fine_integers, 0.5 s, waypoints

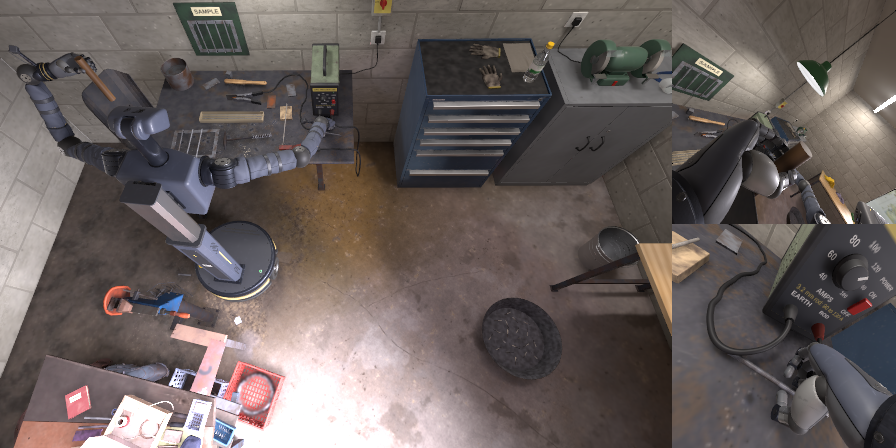R 636 -544 800, 0 0 -100, 99 -13 0, 10, tips 17 29 107, 18 65 108, 6 43 74, -10 40 66, -21 39 60. L 332 313 1419, -29 -96 0, -96 29 0, 21, tips 15 -28 124, 21 -65 125, 5 -65 125, -13 -64 122, -27 -61 109. Base. Camera -596 -772 2280, 41 6 -91, 12 -99 -1
63595,-54421,79975,-23603,-20727,-66,1016,1719,2890,10682,1773,6495,10792,645,4317,7400,-976,4003,6571,-2118,3910,5955,33192,31269,141949,9953,-13357,9929,2147,1498,-2826,12409,2118,-6455,12522,459,-6492,12528,-1310,-6445,12168,-2749,-6124,10906,0,0,0

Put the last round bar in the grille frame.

63506,-54416,79361,-23610,-20726,-59,580,1716,3306,10653,1780,6086,10749,644,4350,7366,-982,4003,6570,-2090,3913,5971,33145,31244,142024,9949,-13347,9931,638,1835,-6439,10809,1976,-4360,11707,432,-5429,12106,-1261,-5858,11982,-2735,-6199,10909,1,0,1
